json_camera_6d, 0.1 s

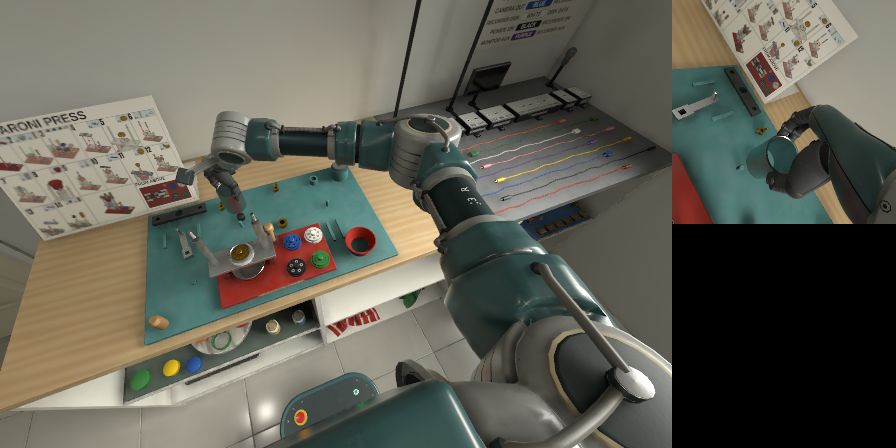R -270 -86 651, 0 56 83, -77 -53 35, 47, tips 15 15 124, 24 77 125, 6 77 125, -10 43 56, -22 41 51. Base. Camera 642, 0 -56 -83
{"arm": {"position": [-0.270, -0.086, 0.651], "rotation": [-0.634, 0.640, -0.434, -0.773, -0.528, 0.351], "gripper": 0.047, "thumb": [0.015, 0.015, 0.124], "index": [0.024, 0.077, 0.125], "middle": [0.006, 0.077, 0.125], "ring": [-0.010, 0.043, 0.056], "little": [-0.022, 0.041, 0.051]}, "base": [0.000, 0.000, 0.000]}

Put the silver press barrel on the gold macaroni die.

{"arm": {"position": [-0.255, -0.061, 0.605], "rotation": [-0.633, 0.640, -0.436, -0.774, -0.522, 0.357], "gripper": 0.032, "thumb": [0.016, 0.038, 0.119], "index": [0.023, 0.064, 0.123], "middle": [0.006, 0.064, 0.122], "ring": [-0.010, 0.043, 0.056], "little": [-0.021, 0.041, 0.052]}, "base": [0.000, 0.000, 0.000]}
